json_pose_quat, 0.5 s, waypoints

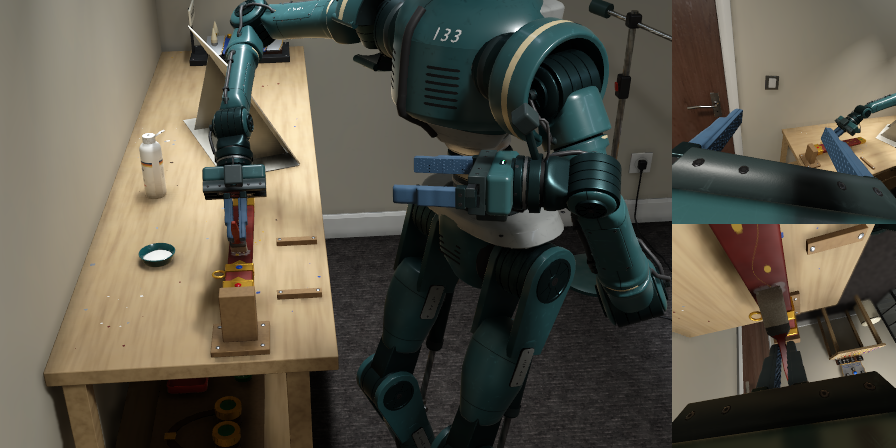R 398 -160 153, 34 64 -69, -88 47 0, 10. L 366 310 436, 67 -74 -7, -74 -66 -13, 110. Base. Camera 942 1068 890, -46 -75 -48, -85 53 -2
{"right": {"position": [0.398, -0.160, 0.153], "rotation": [0.337, -0.475, 0.787, 0.203], "gripper": 0.010}, "left": {"position": [0.366, 0.310, 0.436], "rotation": [0.237, 0.647, -0.340, 0.640], "gripper": 0.110}, "base": [0.000, 0.000, 0.000]}

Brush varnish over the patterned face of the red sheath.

{"right": {"position": [0.389, -0.174, 0.151], "rotation": [0.333, -0.475, 0.789, 0.203], "gripper": 0.000}, "left": {"position": [0.366, 0.309, 0.436]}}
